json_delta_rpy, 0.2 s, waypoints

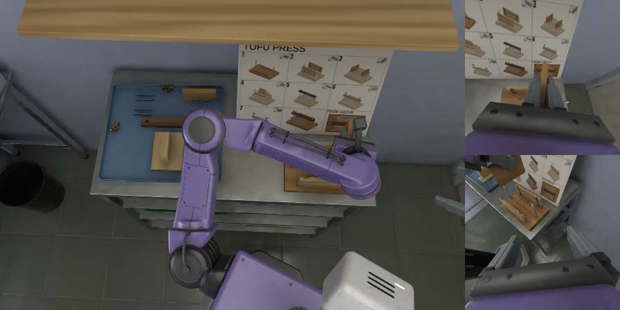R 506 -238 208, 22 73 -64, 96 -29 0, 94. L 517 42 219, 74 17 -65, 23 -97 0, 15. Base. Camera 64 145 1048, 31 16 -94, 44 -90 -1

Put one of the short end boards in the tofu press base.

{"right": {"position": {"x": -0.7, "y": 0.0, "z": -0.2}, "rotation": {"roll": 0.3, "pitch": -0.2, "yaw": -0.1}}, "left": {"position": {"x": 11.1, "y": -57.2, "z": -45.7}, "rotation": {"roll": 0.0, "pitch": 0.0, "yaw": 8.0}, "grip": 0.00}, "base": {"forward": 0.0, "left": 0.0, "turn_left": -0.1}}
